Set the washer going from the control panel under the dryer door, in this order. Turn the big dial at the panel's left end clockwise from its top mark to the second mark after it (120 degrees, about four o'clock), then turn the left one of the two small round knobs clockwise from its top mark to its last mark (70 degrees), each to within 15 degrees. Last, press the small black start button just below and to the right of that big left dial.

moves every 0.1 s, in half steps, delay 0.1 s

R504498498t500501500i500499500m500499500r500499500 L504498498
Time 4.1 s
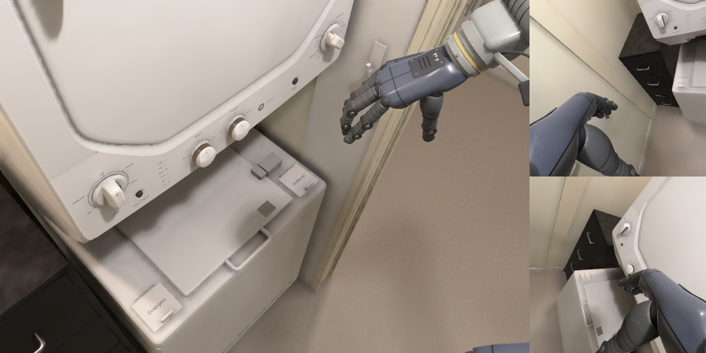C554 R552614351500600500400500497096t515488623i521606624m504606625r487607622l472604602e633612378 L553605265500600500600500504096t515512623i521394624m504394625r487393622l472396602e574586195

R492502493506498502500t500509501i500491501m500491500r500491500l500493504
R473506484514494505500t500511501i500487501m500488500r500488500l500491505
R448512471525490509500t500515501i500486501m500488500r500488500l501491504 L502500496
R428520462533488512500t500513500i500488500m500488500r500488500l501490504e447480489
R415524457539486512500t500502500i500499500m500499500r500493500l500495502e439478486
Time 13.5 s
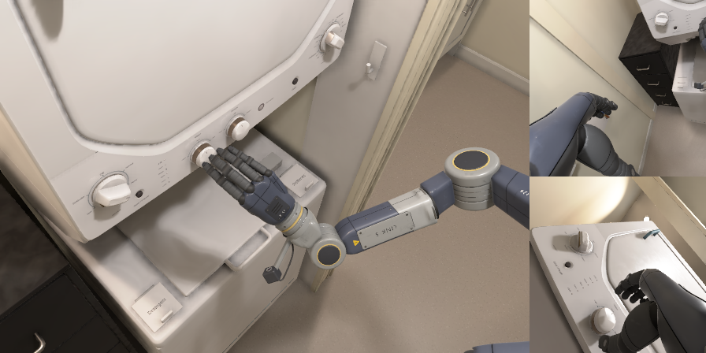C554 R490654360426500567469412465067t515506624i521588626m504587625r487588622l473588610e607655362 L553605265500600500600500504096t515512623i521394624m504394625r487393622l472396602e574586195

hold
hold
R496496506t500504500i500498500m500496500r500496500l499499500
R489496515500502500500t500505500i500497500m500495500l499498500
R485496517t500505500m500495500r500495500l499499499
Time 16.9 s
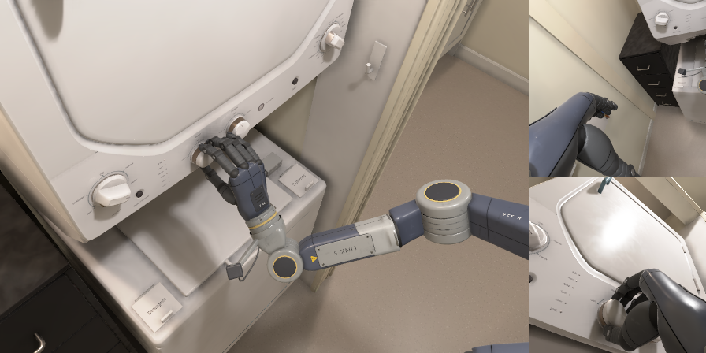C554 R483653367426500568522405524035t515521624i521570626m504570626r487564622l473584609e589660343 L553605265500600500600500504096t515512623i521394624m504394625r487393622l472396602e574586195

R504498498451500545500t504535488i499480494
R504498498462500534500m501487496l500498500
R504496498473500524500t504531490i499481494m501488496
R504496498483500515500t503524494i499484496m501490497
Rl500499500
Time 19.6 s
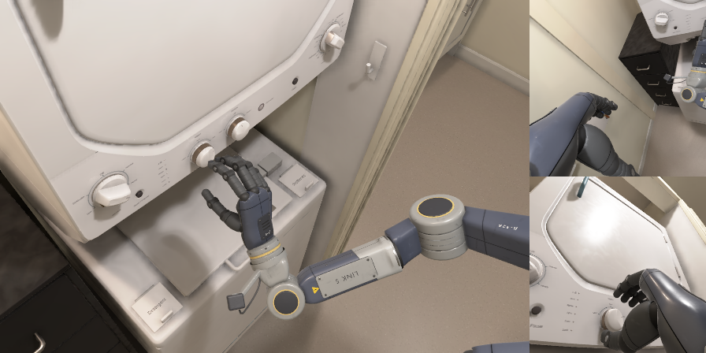C554 R484653352427500568519404520053t515513625i521581626m504581626r487580622l473583609e588662340 L553605265500600500600500504096t515512623i521394624m504394625r487393622l472396602e574586196

R459494450536500468500
R455494451536498468500
R455496453536498468500
R459498458532500470500
R468496468528500474500
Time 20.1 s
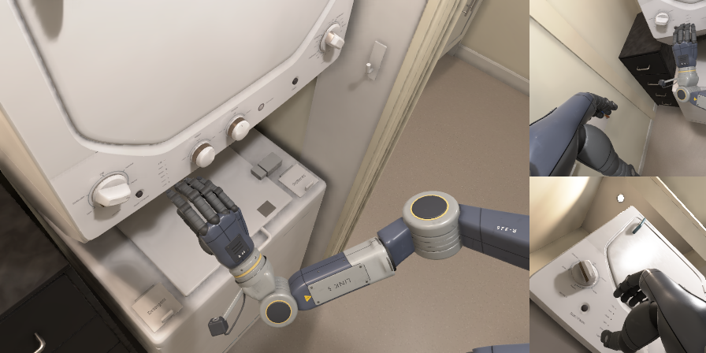C554 R472653339427500568488402487053t515513625i521581626m504581626r487580622l473583609e582657338 L553605265500600500600500504096t515512623i521394624m504394625r487393622l472396602e574586196

R481496477523498479500
R491496487515498485500
R500498494508500494500
hold
hold
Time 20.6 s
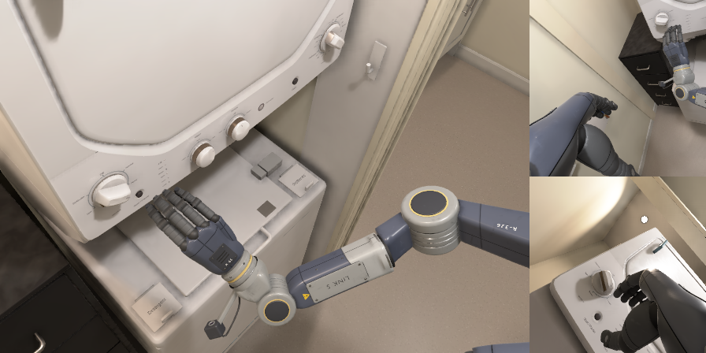C554 R468652337427500568477406475053t515513625i521581626m504581626r487580622l473583609e582655339 L553605265500600500600500504096t515512623i521394624m504394625r487393622l472396602e574586196

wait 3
R504498498
hold
hold
Rt505503500i500503500
Rt530518498i501518498m500511501r500505500l499501500
Rt550541486i503542488m500531501r499521500l497507498
Rt549561468i504549480m500559486r497541493l493520493
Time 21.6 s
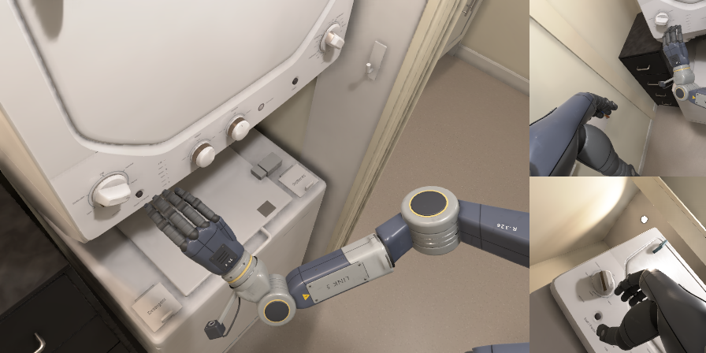C554 R468653337427500568477406475053t544528623i522600624m504593628r487587623l472584609e582655339 L553605265500600500600500504096t515512623i521394624m504394625r487393622l472396602e574586196

Rt520569456i504542475m501554480r496549484l491529485
Rt488556461m501533482r496541477l491532478
Rt482532478i502510490m501511491l494520484
R502498498t492509493i500499501m500501499
Rt498494505i494477519m499478513r500494505l499500500
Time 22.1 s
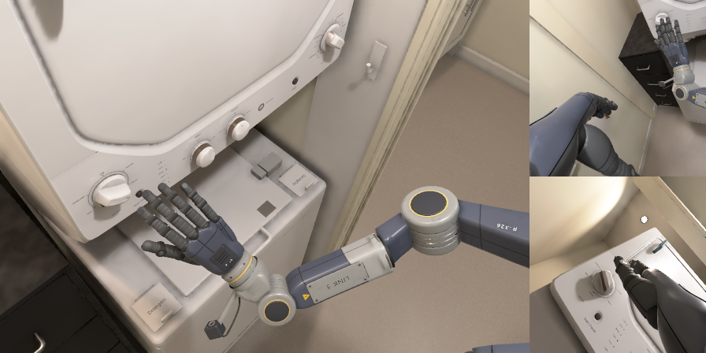C554 R468653337427500568477406475026t558603574i526641599m505647608r482642600l461621587e582655339 L553605265500600500600500504096t515512623i521394624m504394625r487393622l472396602e574586196

Rt495478513i490445529m499432514r502456521l502481513
Rt484465513i492420522m501404481r506412504l510438512
Rt472456503i497433508m503424454r507411465l516422483
Rt472462494i500460498m502465454r505444450l513442460
Rt479477494l509477464
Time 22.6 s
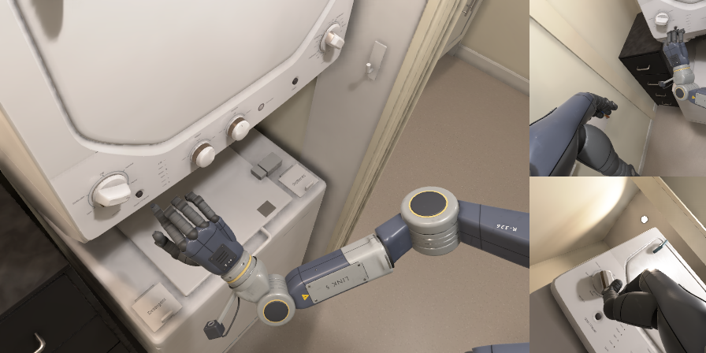C554 R468653337427500568477406475000t533557585i517555627m506544581r489542581l474541578e582655339 L553605265500600500600500504096t515512623i521394624m504394625r487393622l472396602e574586196

Rt490489496m500499493l504497485
Rt496497498r500500494l501500494
R500498500i500497499
R492500506t498498499i501497499
R485498515500500498500
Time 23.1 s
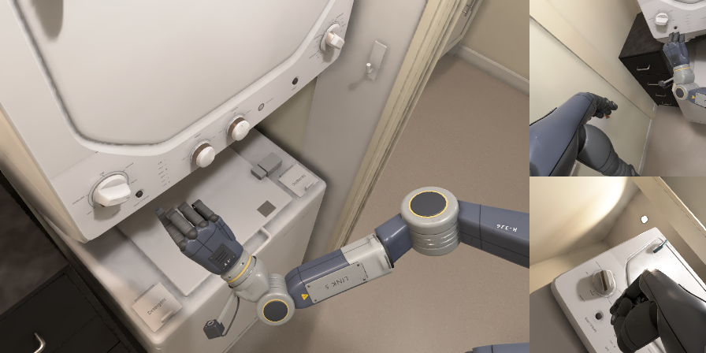C554 R467653337427500568477406475000t522545581i517549625m506543574r490540567l478539560e581654338 L553605265500600500600500504096t515512623i521394624m504394625r487393622l472396602e574586196

R479498519i500499500
R479498519
R481498517
R487496513
R493496508
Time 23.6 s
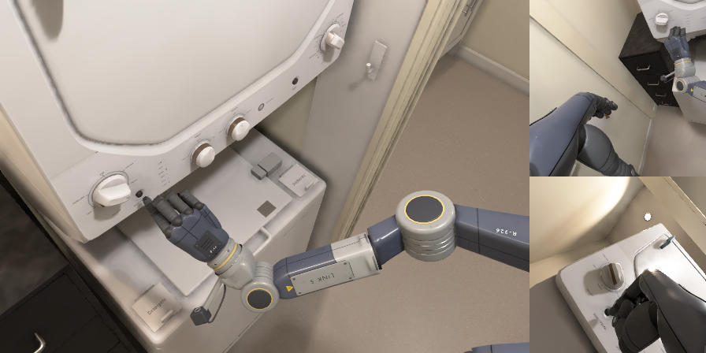C554 R461653343427500568476406475000t521544581i517548625m506543574r490540567l478539560e577652334 L553605265500600500600500504096t515512623i521394624m504394625r487393622l472396602e574586196

R496496506
R498496504
R498496504
R498498504
R498500504
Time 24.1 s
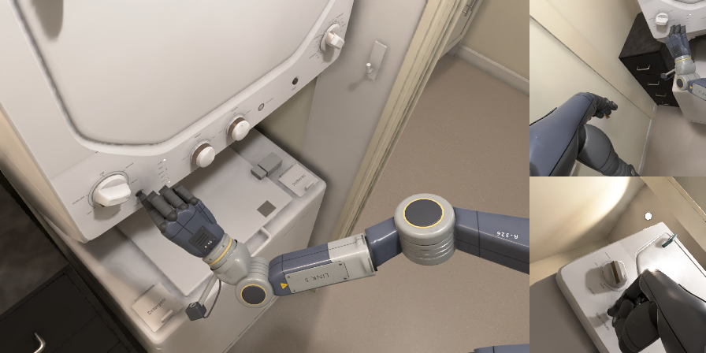C554 R459653344426500568477406475000t521544581i517547624m506543574r490540567l478539560e576651332 L553605265500600500600500504096t515512623i521394624m504394625r487393622l472396602e574586196

R498500504500500500500
hold
hold
R512500493i500503501
R525502480
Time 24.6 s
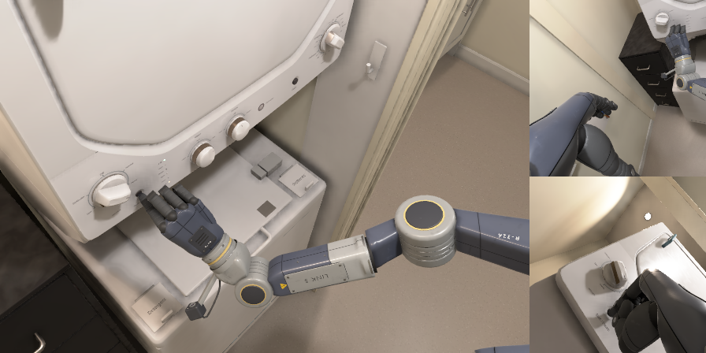C554 R460653343426500568477406475000t521544581i517547624m506543574r490540567l478539560e577651333 L553605265500600500600500504096t515512623i521394624m504394625r487393622l472396602e574586195

R546500461
R565496444i499500500e530518536
R572494437i500499500
R568494440
R553498453
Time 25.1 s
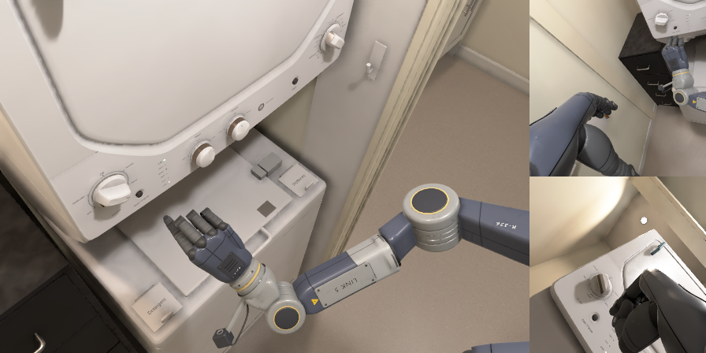C554 R475653330426501568477406475000t521544581i517548625m506543574r490540567l478539560e585657342 L553605265500600500600500504096t515512623i521394624m504394625r487393622l472396602e574586196

R534500466
R517500481
hold
hold
hold
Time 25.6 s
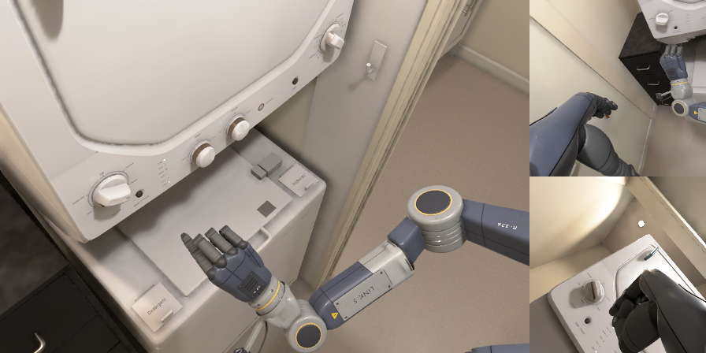C554 R479653326426500568476406475000t521544581i517548625m506543574r490540567l478539560e587659342 L553605265500600500600500504096t515512623i521394624m504394625r487393622l472396602e574586196

L506498498
Rt500500507i499508502m500500504
Rt498492529i499525504m499503520r500498513l501498505
Rt496468542i501544502m498525542r499508537l500500526
Rt495449534i503543499m498548544r497545553l497525546
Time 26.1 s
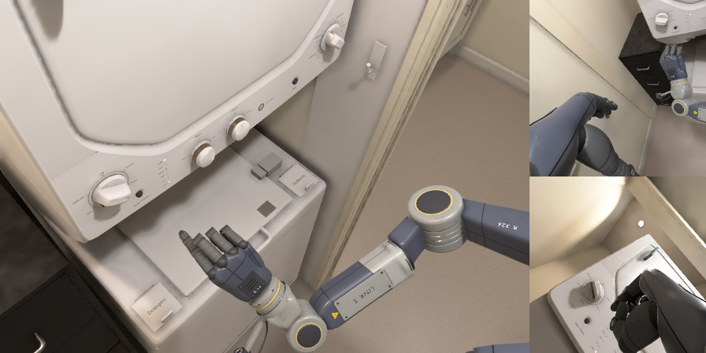C554 R479653326426500568477406475008t519536608i516572629m505547597r490538582l479536568e587659342 L553605265500600500600500504096t515512623i521394624m504394625r487393622l472396602e574586196

Rt496454516i504532496m499557529r498561541l493555540
Rt498472501i503517496m500540509r499551518l493560518
Rt499489498i502508498m500520501r500529500l498539498
Rr500513498l500518493
R504498498t500498499l501508496
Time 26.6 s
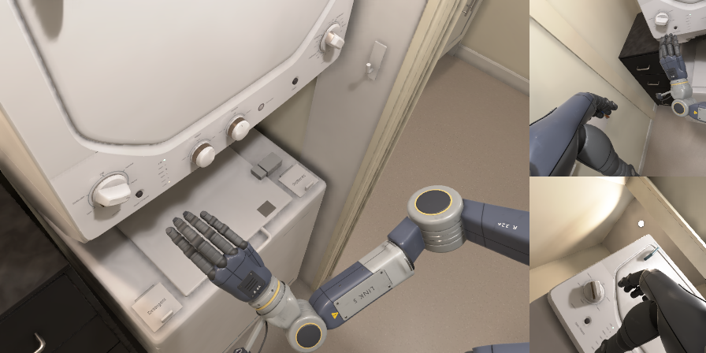C554 R479653326426500568477406475096t515489623i521606624m504606626r488604622l472599605e587659342 L553605265500600500600500504096t515512623i521394624m504394625r487393622l472396602e574586196

Rl500505497
hold
Rt500499500
Rl500501500
hold
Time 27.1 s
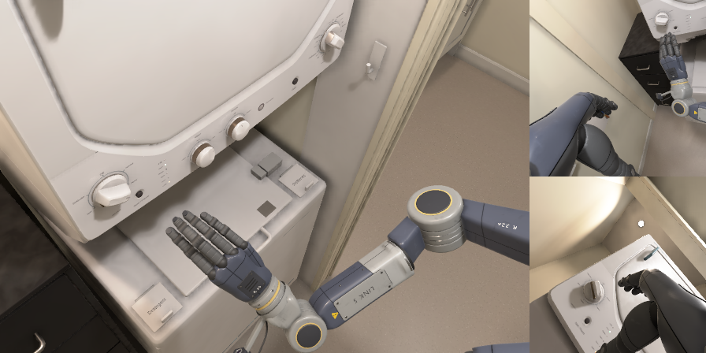C554 R479653326426500568477406475096t515487623i521606624m504606626r488607622l472604602e587659342 L553605265500600500600500504096t515512623i521394624m504394625r487393622l472396602e574586196

hold
hold
hold
hold
hold
